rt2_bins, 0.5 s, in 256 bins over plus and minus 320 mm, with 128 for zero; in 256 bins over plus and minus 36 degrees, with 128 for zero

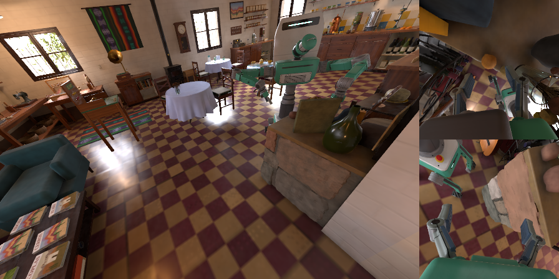R 408 -260 477, 8 48 -87, 96 21 21, 116. L 659 178 499, 9 -13 -99, -5 -99 12, 62. Base. Camera 1890 -418 1136, -75 -29 -60, -25 96 -15

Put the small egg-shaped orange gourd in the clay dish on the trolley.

0 128 128 128 128 128 128 0 131 126 107 128 126 128 119 128 128 128
